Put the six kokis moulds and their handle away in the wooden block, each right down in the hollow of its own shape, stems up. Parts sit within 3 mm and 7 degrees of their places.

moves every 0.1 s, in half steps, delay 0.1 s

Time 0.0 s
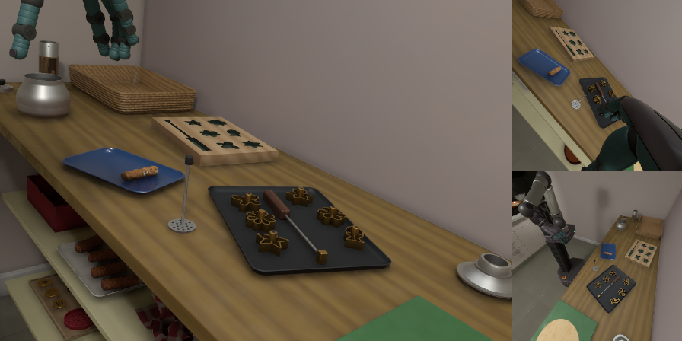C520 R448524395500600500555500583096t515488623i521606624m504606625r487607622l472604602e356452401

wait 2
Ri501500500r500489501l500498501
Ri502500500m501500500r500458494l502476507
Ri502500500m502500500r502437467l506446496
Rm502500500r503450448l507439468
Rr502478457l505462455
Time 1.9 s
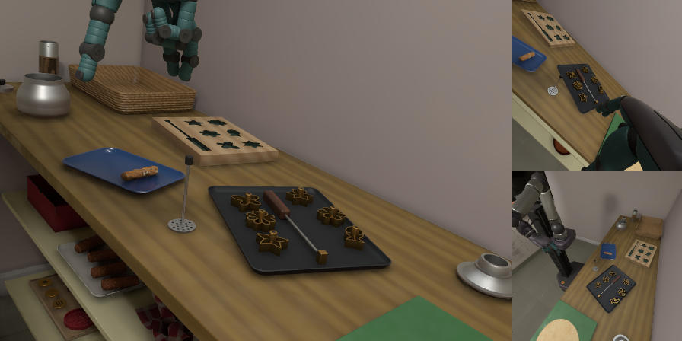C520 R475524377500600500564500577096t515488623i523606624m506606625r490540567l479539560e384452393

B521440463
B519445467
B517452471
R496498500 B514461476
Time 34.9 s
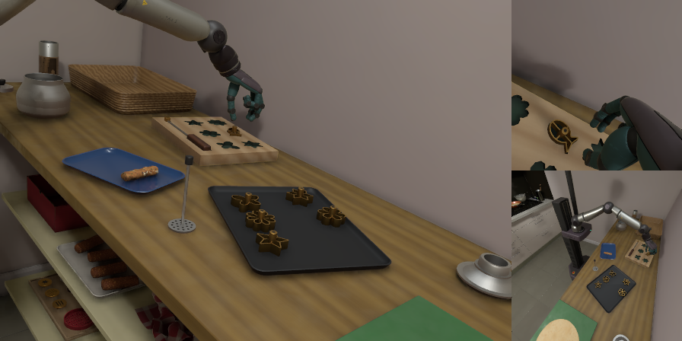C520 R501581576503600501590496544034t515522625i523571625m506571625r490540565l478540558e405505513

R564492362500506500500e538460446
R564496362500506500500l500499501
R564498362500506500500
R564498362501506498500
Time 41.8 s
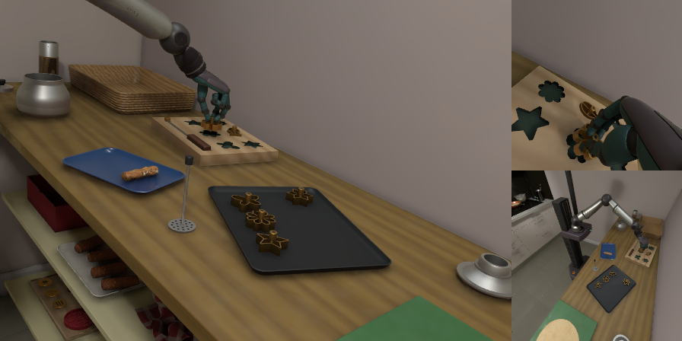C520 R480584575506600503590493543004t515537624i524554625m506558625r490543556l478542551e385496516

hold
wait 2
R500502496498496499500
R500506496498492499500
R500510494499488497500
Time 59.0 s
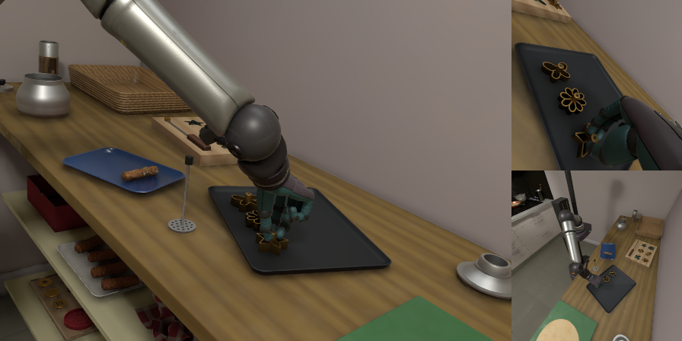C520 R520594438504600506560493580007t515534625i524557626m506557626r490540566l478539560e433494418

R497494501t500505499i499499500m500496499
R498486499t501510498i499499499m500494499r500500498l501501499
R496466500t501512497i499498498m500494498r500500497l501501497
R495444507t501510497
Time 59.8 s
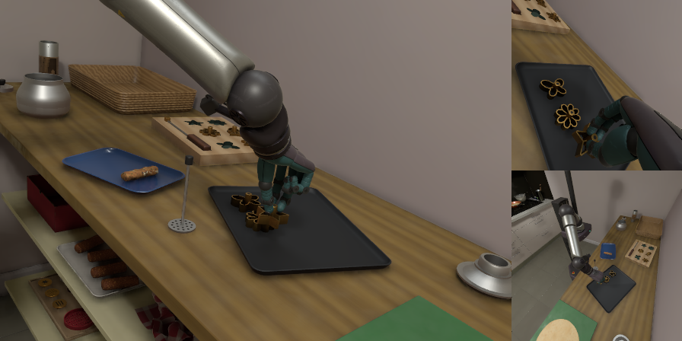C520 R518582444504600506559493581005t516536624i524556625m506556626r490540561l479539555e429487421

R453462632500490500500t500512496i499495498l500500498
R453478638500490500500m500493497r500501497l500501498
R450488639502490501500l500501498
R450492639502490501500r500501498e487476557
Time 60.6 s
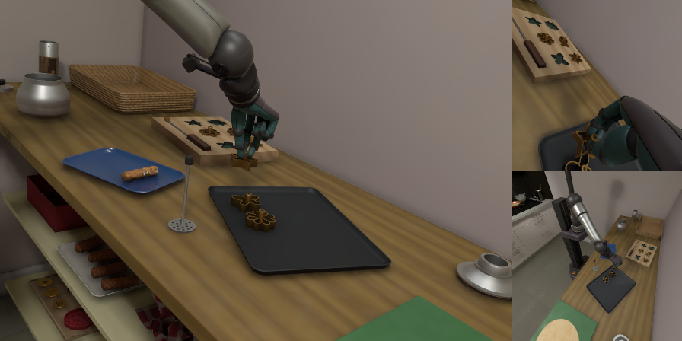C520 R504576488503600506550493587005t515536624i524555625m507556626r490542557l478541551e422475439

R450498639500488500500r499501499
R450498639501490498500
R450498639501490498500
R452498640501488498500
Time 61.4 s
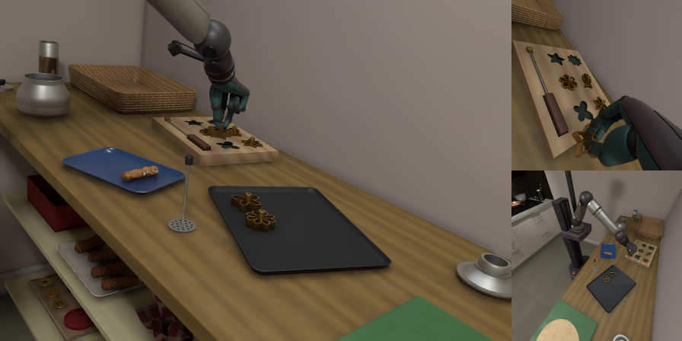C520 R488576534502600506538494592005t515536624i524555625m507556626r490542556l478542551e421476459

R452496640503490499500e487522589
R452498640501488498500e484526592
R453498638501490498500
R451500638500490500500
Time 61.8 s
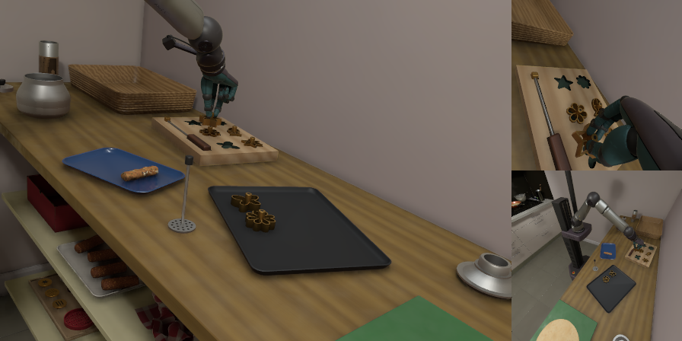C520 R481576554501600507533493594005t515536624i524555625m507556626r490542556l478542551e419479473

R452502636500490500500
R451506638500490500500
R454516635501492498500
R457526627503492499500
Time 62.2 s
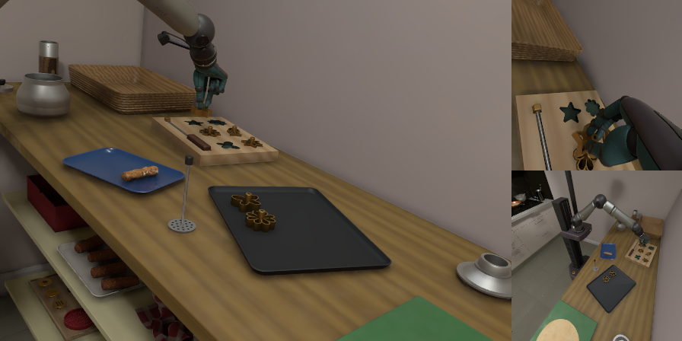C520 R472576580501600507527493596005t515536624i524555625m507556626r490542556l478542551e416485488

R466540594
R479546559
R490536526500498500500
hold
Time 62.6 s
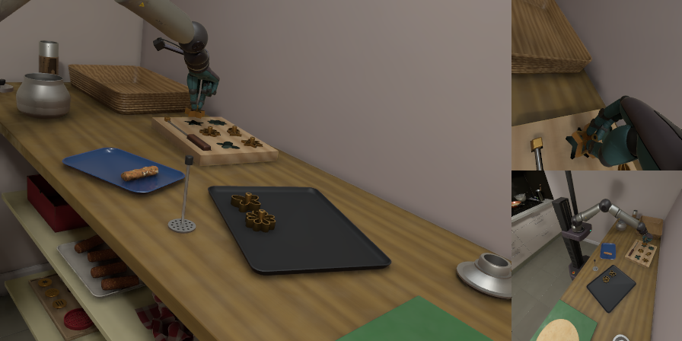C520 R467583595501600507524493597005t515536624i524555625m507556626r490542556l478542551e414495500

hold
R499500497
hold
hold
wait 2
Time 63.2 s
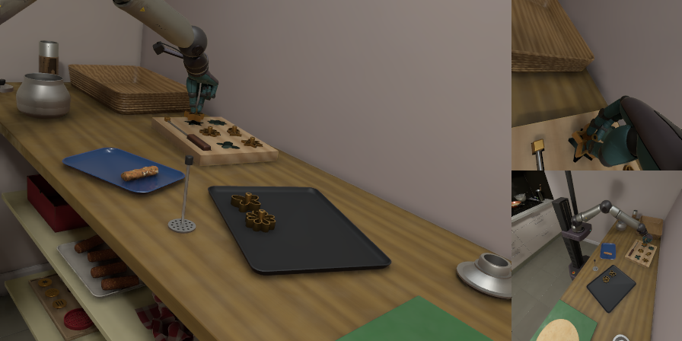C520 R467585596501600507523493597005t515536624i524555625m507556626r490542556l478542551e414498501

R500498494
hold
hold
R501496496t499511496m499492496r500501500
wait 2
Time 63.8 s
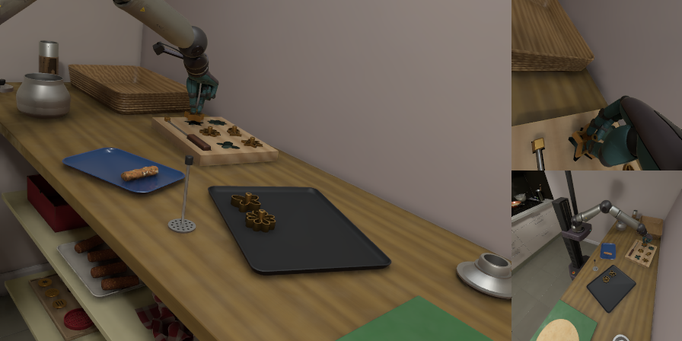C520 R467585595501600507523493597005t515536624i524555625m507556626r490542556l478542551e415497501

hold
R499500497501498498500
R499504497501492498500
R500508496501486496500
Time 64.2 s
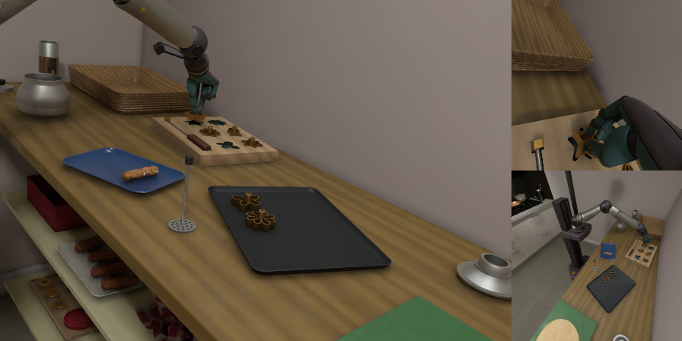C520 R467585595501600507523493597005t515536624i524555625m506556626r490543556l478542551e415497501

R501510496501482496500
R501510496501484496500
R501512498
R499510497
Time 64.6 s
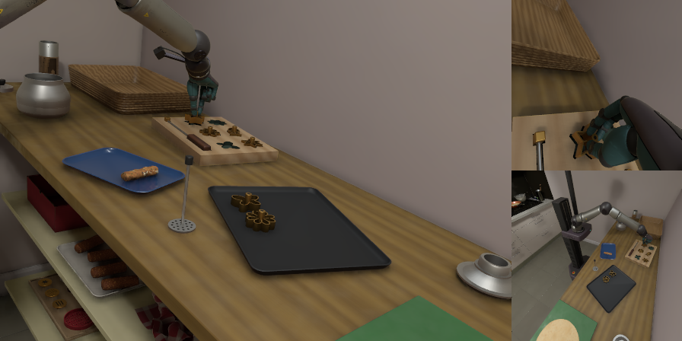C520 R467587595503600507514492599005t515536624i524555625m506556626r490543556l478542551e417499499

R499510497
R500510496
R500510496
R500510496
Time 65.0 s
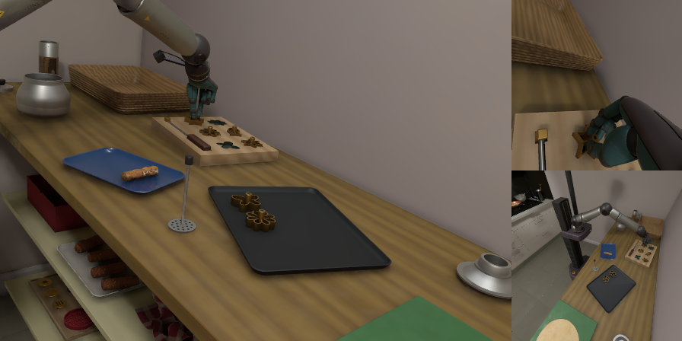C520 R467589595503600508513492599005t515536624i524555625m506556626r490543556l478542551e418501499

R499508497
R499506497
hold
hold
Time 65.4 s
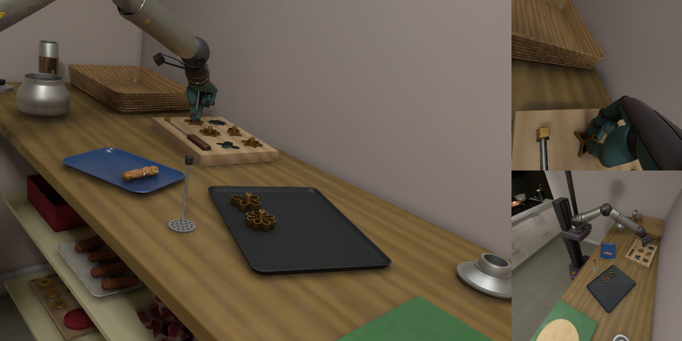C520 R467591595503600508513492599005t515536624i524555625m506556626r490543556l478542551e419502500

hold
Rt499510497i499497499m500494497
Rt500504499i500499500m500497499
Rt500499500i500501500m500501500
Rt500497500i500503500m500503500
Rt500495500i500505500m500505500
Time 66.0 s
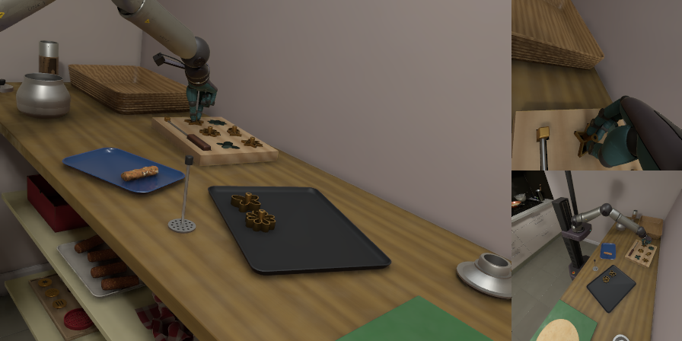C520 R467591595503600508513492599006t515535624i524555625m506557626r490543556l478542551e419502500

R501494498t500486500i502515500m500513499r500498503l500499501
R502476494t500485500i500513500m500513500r500497504l501498505
R503454486t500485500m500508500r500498507l500499504
R513436456500504500500t500495500l500499503
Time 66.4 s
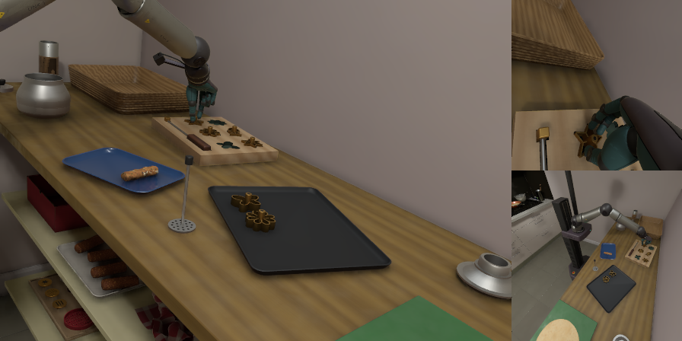C520 R467590595503600507513492599030t515524624i525568625m506569625r490541558l478540553e419501500

R525432424500506500500t500502500r500500504l500500502
R536446392500508500500t500505500
R542464375500508500500r500500502l501500502e511440423
R543482367499508502500r500500502
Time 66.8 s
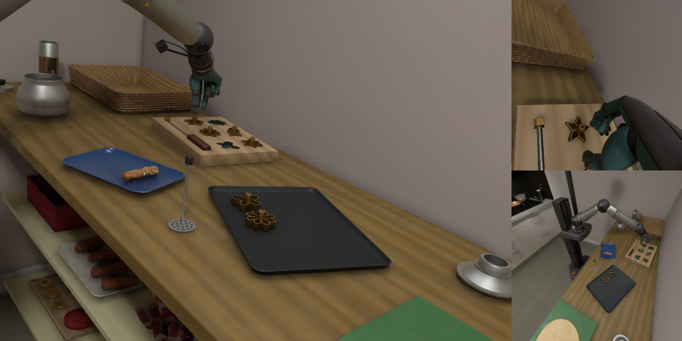C520 R470581588503600507515492599036t515520624i524571625m506571625r490540564l478540556e419492492

R544492365499508502500l500500502
R544496365499508502500l500500502
R545498363499510502500
R545498363499510502500
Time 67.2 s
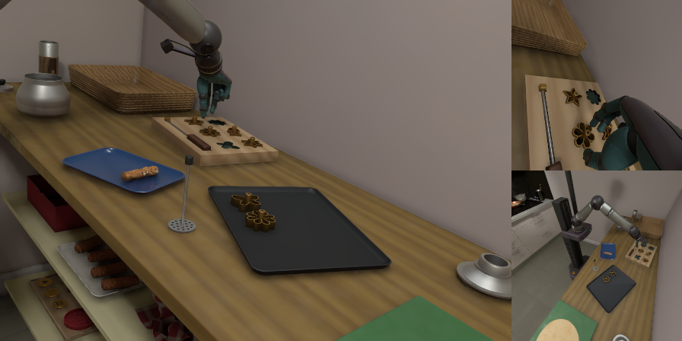C520 R478578564503600507520492598033t515523624i524571625m506571625r490540566l478539559e421484478

R545498363500510500500
R544498365500510500500
R544498365500510500500
R544498365499510502500e504488435
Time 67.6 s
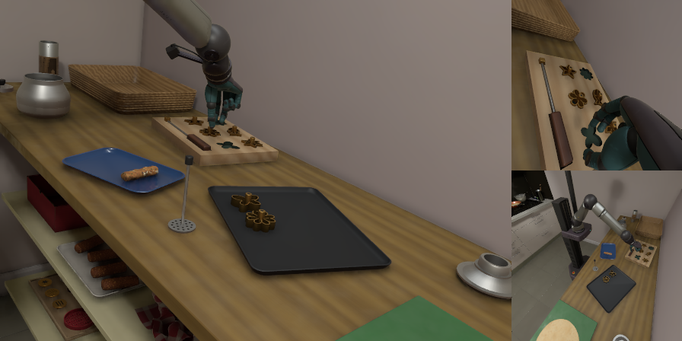C520 R486578542503600507526492596033t515523624i524571625m506571625r490540566l478539560e424480464

R545500363499510502500
R544500365499510502500
R544498365499510502500
R544498365500512500500
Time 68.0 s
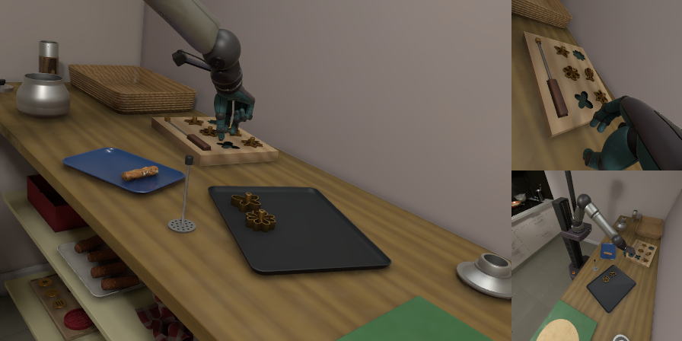C520 R493578520503600507531493595033t515523624i524571625m506571625r490540566l478539560e424478453

R544500365500510500500
R544502365500510500500
R544506365499508502500
R542516368499510502500
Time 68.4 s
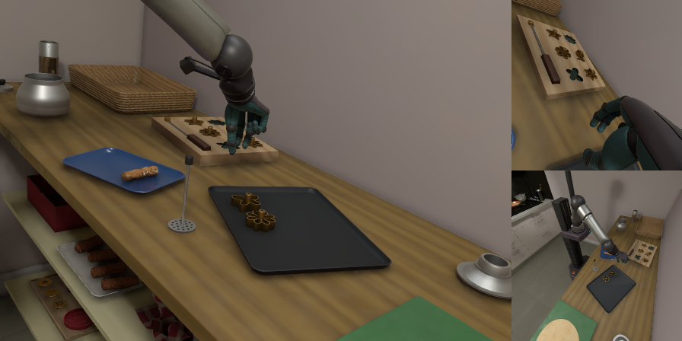C520 R501578498503600507537493593033t515523624i524571625m506571625r490540566l478539560e425478442

R539528378
R528542410500506500500
R517548444500504500500
R506538474
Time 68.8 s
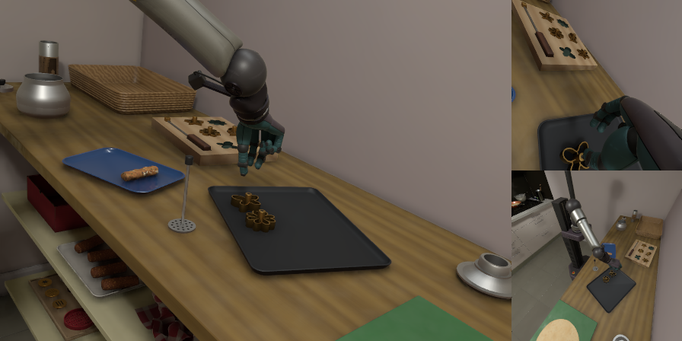C520 R508582478502600507541493591033t515523624i524571625m506571625r490540566l478539560e428482433

hold
hold
hold
hold
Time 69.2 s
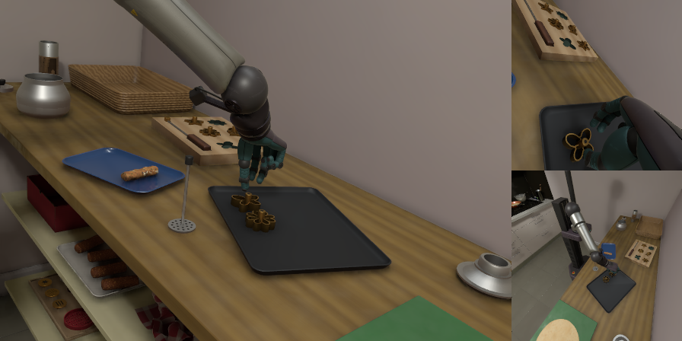C520 R509587475502600507542493590033t515523624i524571625m506571625r490540566l478539560e430485431

hold
hold
R497498501
R497498503
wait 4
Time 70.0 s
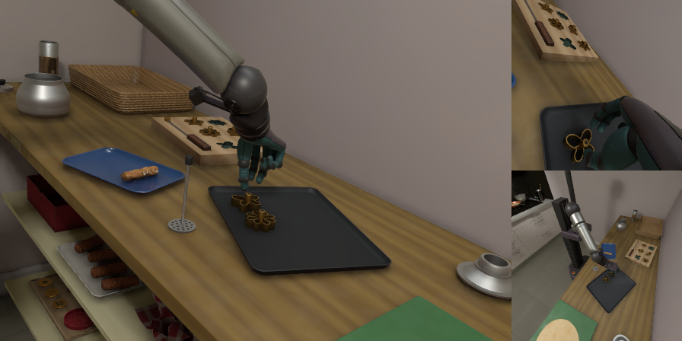C520 R509587476502600506542493590033t515523624i524571625m506571625r490540566l478539560e430485432

R498510499t500504500i499496500m500495500
R497522497499500497500e507508503
R497532497t500504500i500496500m500495500
R496534499t500504500i500496500m500495500
R497528501i500496500m500495500
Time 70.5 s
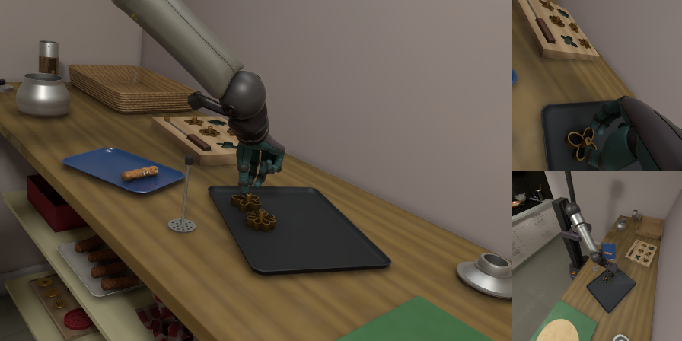C520 R509589475503600506542493590026t515526624i523567625m506567625r490540566l478539560e431486432

R497520501t500504500i500496500m500495500
R498512499t500504500i500496500m500495500
Rt500504500i500496500m500495500
Rt500504500i500496500m500494499
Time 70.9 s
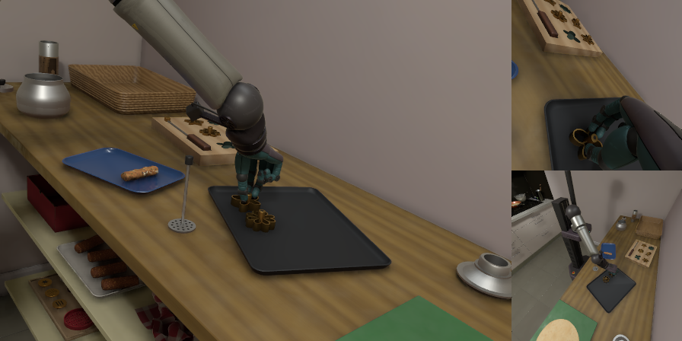C520 R509594475503600506542493591017t515530624i524563625m506561626r490540566l478539560e433488431

Rt500504500i500496500m500494499
Rt500504500i500496500m500499500
Rt500499500i500496500
Rt500502500i500499500m500499500
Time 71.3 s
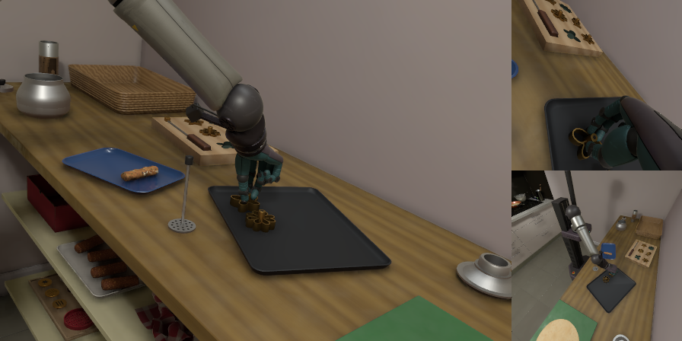C520 R509595475503600506542493591008t515534625i524558625m506555626r490540566l478539560e433489431

R497496501t500506498i499498499m500496498r500500499l501500499
R498492499t501510497i499498499m500495498r500500497l501500497
R497486501
R497466501i499496498m500495498r500500497l501500497
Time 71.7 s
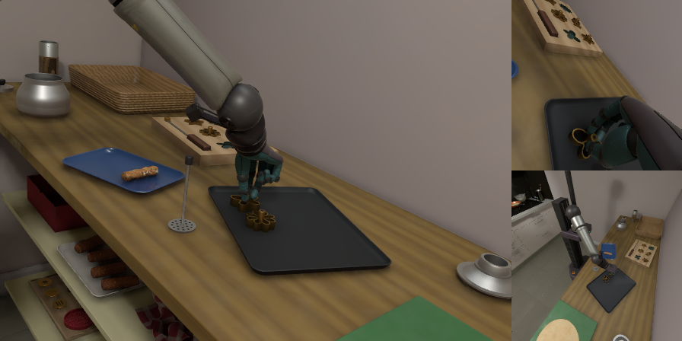C520 R509595475503600506542493591006t516535624i524557625m506555625r490540565l479540558e433488431

R497444507500504500500t500508498i499495498r500500497
R492422531500518500500l500500498
R486414559500532500500t500510497m499495498r500500497l500500498
R479426586500544500500t500511496i499495498l500500498
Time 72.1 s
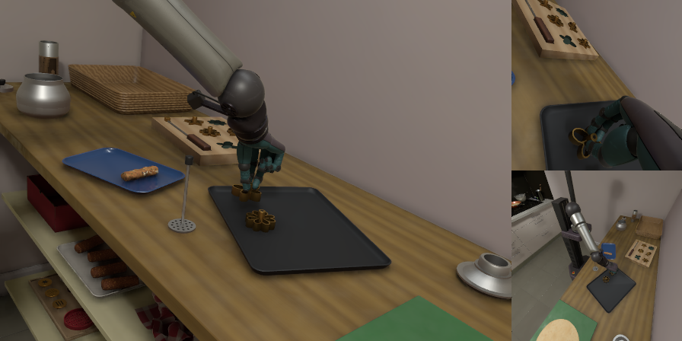C520 R509587476503600506544493589006t516535624i524557625m507554625r490540561l479540555e430484433

R479444599500550500500t500512496i499494498m499494497r500501497l500501498
R479466605500552500500l500501498
R479478605500552500500r500501498l500501498
R477486603500550500500
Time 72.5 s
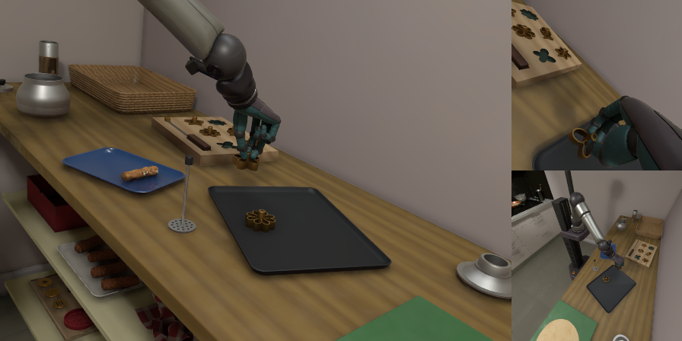C520 R506577491504600505566493575004t515536624i524557625m506553625r490541558l479540553e421474445

R478490601500550500500m500496499r500501499l500501499
R479492599501552498500
R479496599501552498500
R479496599499552497500m500496498r499501499e415534681
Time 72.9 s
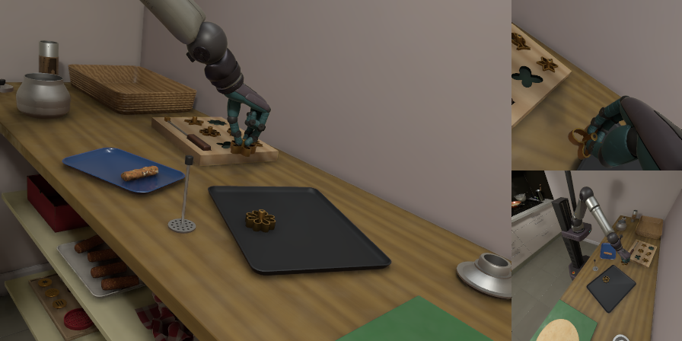C520 R503576508505600503585494553004t516536624i524557625m506553625r490542557l478542551e413471466

R480496602498552499500e406556687
R482496602498552499500e399580684
R481496604501552498500e398602675
R480500608499552497500e403622656
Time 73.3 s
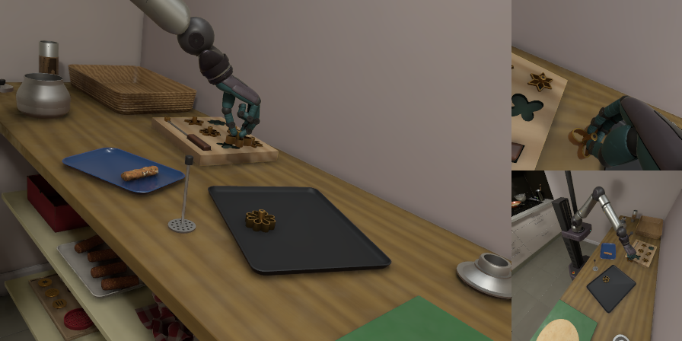C520 R500576522505600502595494530004t516536624i524557625m506552625r490542556l478542551e399478495

R478502612499552497500e416634633
R477512614499552497500e437642608
R479524610501550498500
R482542585501540498500
